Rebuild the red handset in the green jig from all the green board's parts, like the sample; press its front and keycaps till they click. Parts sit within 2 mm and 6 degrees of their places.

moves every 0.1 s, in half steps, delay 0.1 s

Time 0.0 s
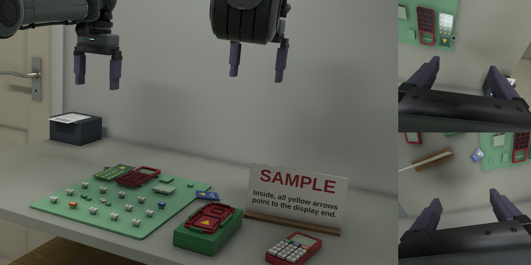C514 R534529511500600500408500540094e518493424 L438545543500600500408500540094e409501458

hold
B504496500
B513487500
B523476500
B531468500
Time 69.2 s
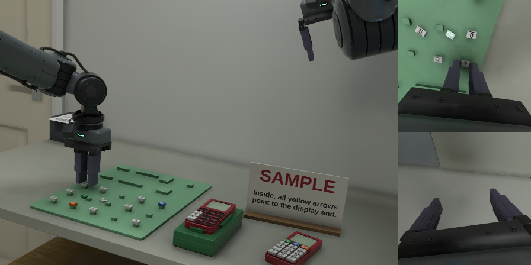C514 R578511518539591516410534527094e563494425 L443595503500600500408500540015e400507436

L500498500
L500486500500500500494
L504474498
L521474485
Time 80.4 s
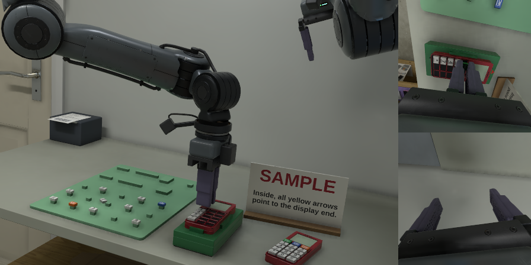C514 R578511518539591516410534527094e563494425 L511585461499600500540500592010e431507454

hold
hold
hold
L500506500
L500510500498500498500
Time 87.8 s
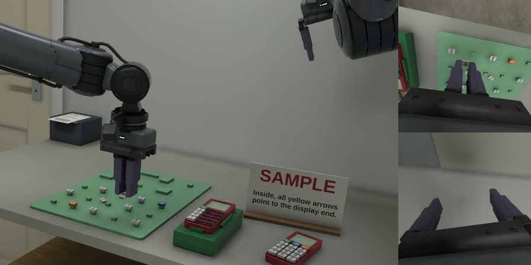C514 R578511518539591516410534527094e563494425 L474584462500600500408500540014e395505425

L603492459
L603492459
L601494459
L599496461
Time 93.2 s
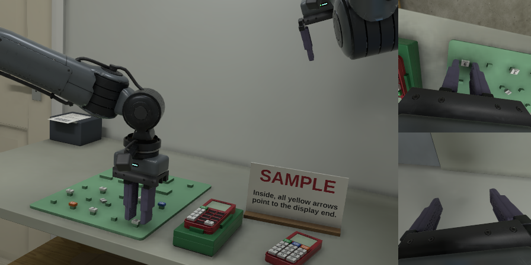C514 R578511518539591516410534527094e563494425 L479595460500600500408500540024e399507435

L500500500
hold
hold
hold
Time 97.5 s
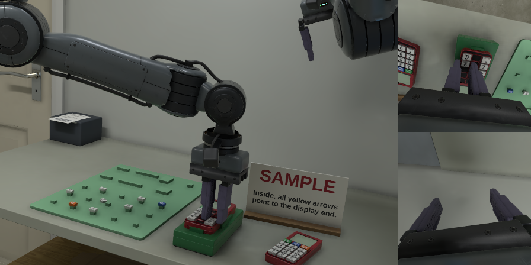C514 R578511518539591516410534527094e563494425 L515587450500600500409500541019e428510438

L483484517
L465494536
L448500553
L438502564
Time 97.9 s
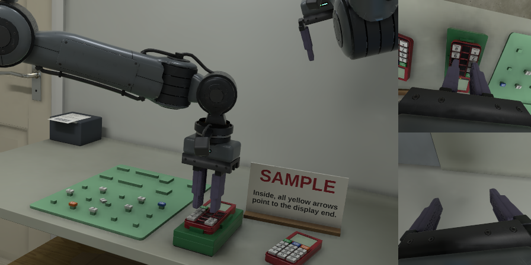C514 R578511518539591516410534527094e563494425 L509584455500600500409500541024e425510437

L433504568
L435506568e468498498
L435508568e472498500
L435506568500498500500e476498498
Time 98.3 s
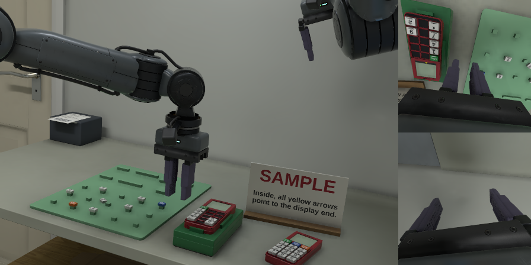C514 R578511518539591516410534527094e563494425 L495585470500600500409500541024e416510436

L435510566
L438512564
L448512555
L465512538
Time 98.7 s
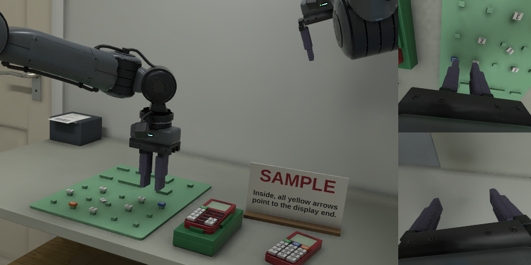C514 R578511518539591516410534527094e563494425 L481587485500600500408500540024e412509435

L483516519
L493520508
L500514502
L500506500
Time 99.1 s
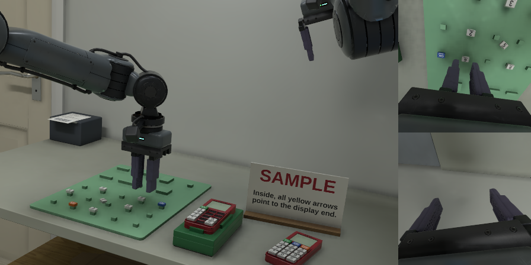C514 R578511518539591516410534527094e563494425 L477591488500600500408500540024e411509438

hold
hold
L502510498
L500522498
L498520500
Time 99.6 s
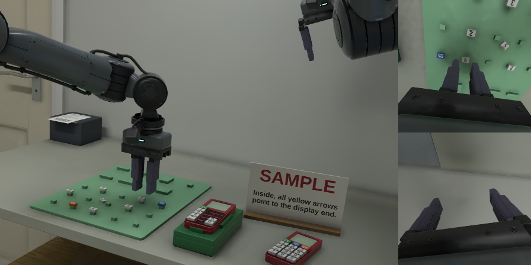C514 R578511518539591516410534527094e563494425 L478592488500600500408500540024e411509439

L500512502
L500506500
hold
hold
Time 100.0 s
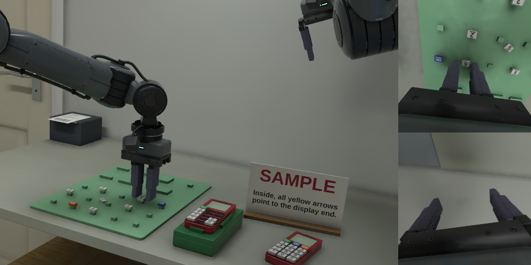C514 R578511518539591516410534527094e563494425 L478595488500600500408500540024e411509440

L500500500500498498485
hold
L500500500500500500500
hold
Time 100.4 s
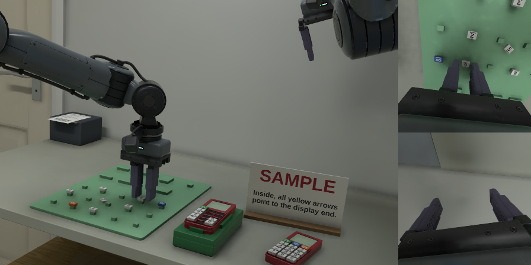C514 R578511518539591516410534527094e563494425 L478595488501600500408501539024e410509440

hold
hold
L500498500500500500494
L500488500
L502476498
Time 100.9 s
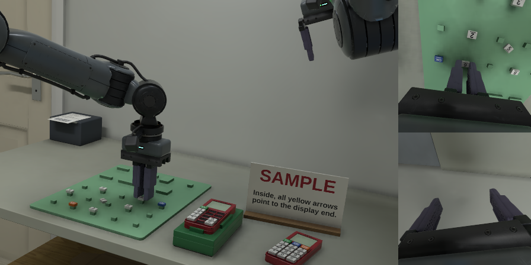C514 R578511518539591516410534527094e563494425 L478595488500600500408500539014e410509440

L517472485
L534474468
L551474453
L562474444
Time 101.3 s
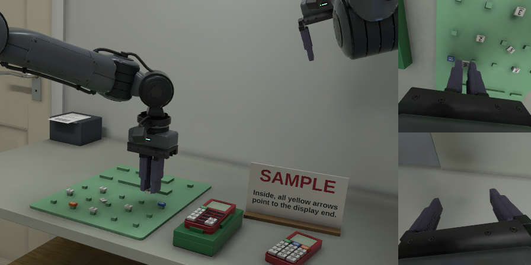C514 R578511518539591516410534527094e563494425 L483589483500600500408500539014e412509437

L568476439500502500500
L568480439
L568484439
L568486439
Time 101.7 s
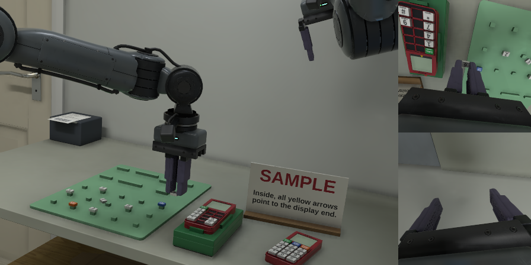C514 R578511518539591516410534527094e563494425 L497584470500600500408500540014e416510436

L570488437
L566492438
L556496450
L539502465
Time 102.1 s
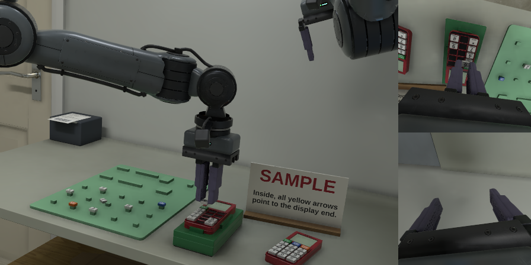C514 R578511518539591516410534527094e563494425 L512582456500600500408500540014e425510437

L519512481498502500500
L506520494
L500516500
hold
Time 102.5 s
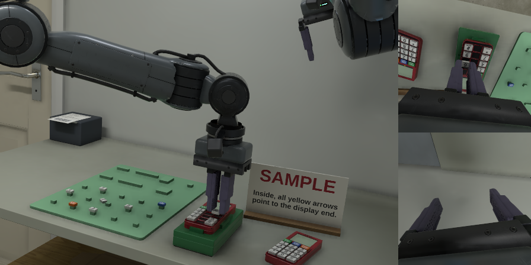C514 R578511518539591516410534527094e563494425 L516585453500600499409500541014e430510438

hold
hold
L498506500502500500500
L498512500
L500512500
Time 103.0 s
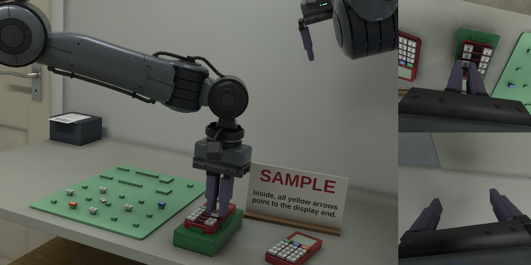C514 R578511518539591516410534527094e563494425 L516586453500600500409500541014e430510438

L502510498
L500510500
L500512500
L498512500
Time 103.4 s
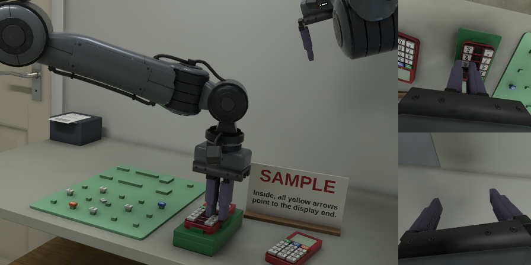C514 R578511518539591516410534527094e563494425 L516587453500600500409500541014e430509439

L500510500
L500506500
L500502500500500500510
L500500500500500500505
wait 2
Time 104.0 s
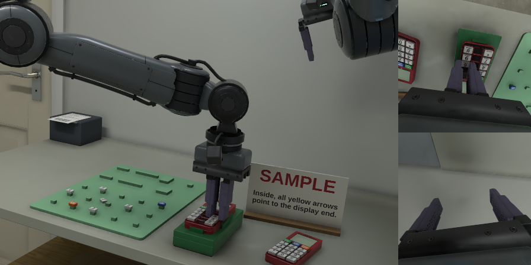C514 R578511518539591516410534527094e563494425 L516587453500600500409500541014e430509439

hold
hold
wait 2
L498488500
L494478502500500500505
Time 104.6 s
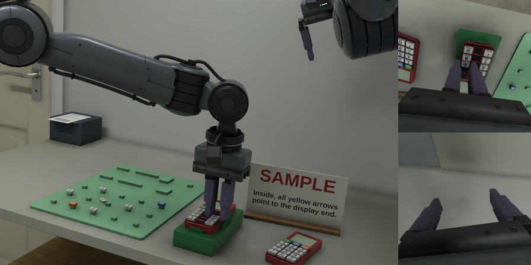C514 R578511518539591516410534527094e563494425 L516587453500600500409500541019e430509439

L471484508
L445494514
L416500522500498500500
L402502527e417496486
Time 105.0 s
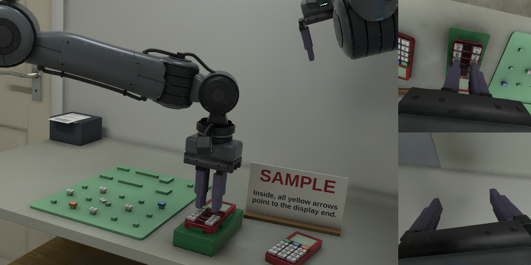C514 R578511518539591516410534527094e563494425 L510584454500600500409500541024e424510437

L394506529
L394506531
L396508527
L396508529
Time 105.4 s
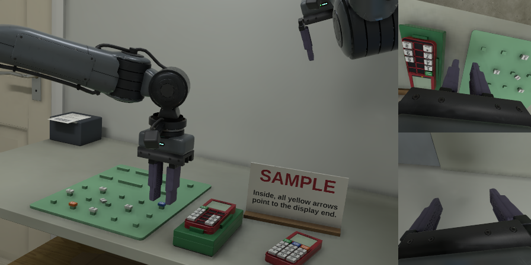C514 R578511518539591516410534527094e563494425 L487584461500600500408500540024e405508432

L396510529
L398512527
L416512522500498500500
L441512518e466486498
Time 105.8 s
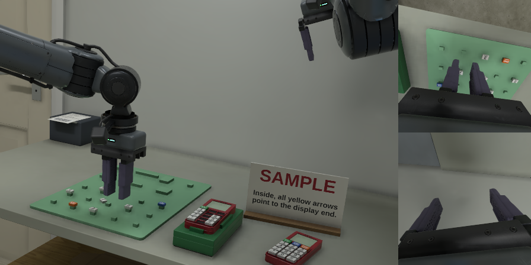C514 R578511518539591516410534527094e563494425 L464587467500600500408500540024e392504425

L471518510e479494515
L490522505e491498517
L500516498e497500510
Le498500504
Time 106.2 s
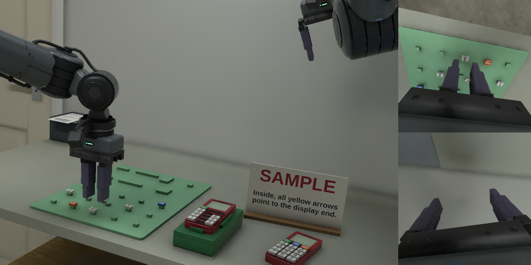C514 R578511518539591516410534527094e563494425 L456590470501600500408500539024e387502426

hold
hold
L500510500
L500522502
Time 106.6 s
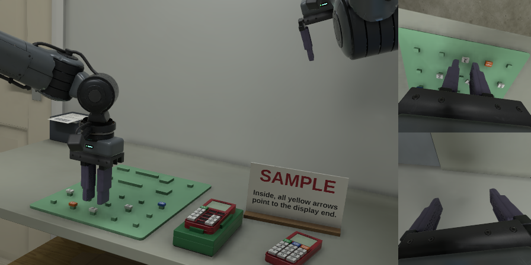C514 R578511518539591516410534527094e563494425 L456591469500600500408500539024e387502426

L500520502
L500512500
L500506500
hold
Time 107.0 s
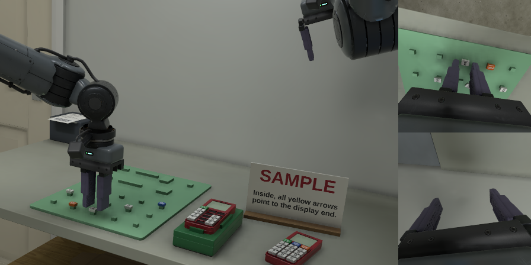C514 R578511518539591516410534527094e563494425 L456595470500600500408500539024e387502428

hold
L500500498500500500485
hold
hold
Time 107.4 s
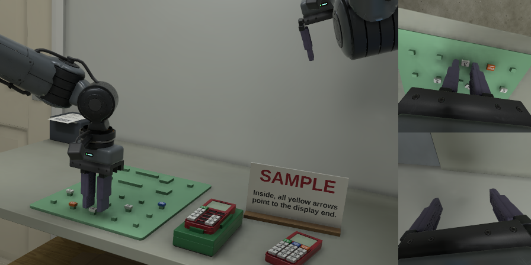C514 R578511518539591516410534527094e563494425 L456595469500600500408500539024e387502429

hold
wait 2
L500498500500500500494
L500486500
L504476500
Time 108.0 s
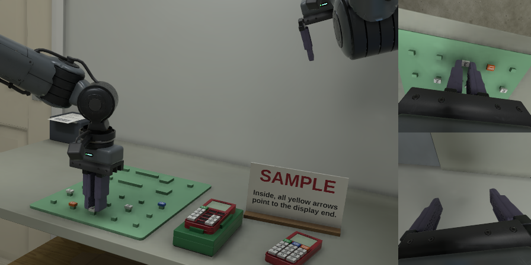C514 R578511518539591516410534527094e563494425 L456595469500600500408500539014e387502429

L522474496
L547476489
L569476485
L583476484
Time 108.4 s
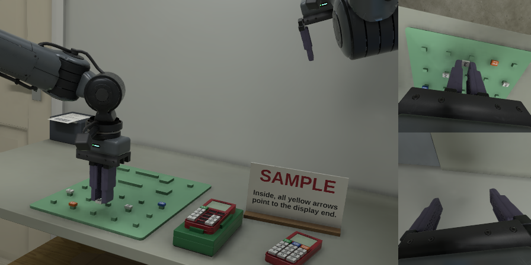C514 R578511518539591516410534527094e563494425 L461590468500600500408500539014e390503426

L591478482
L592482480
L591484482
L591486482500502500500
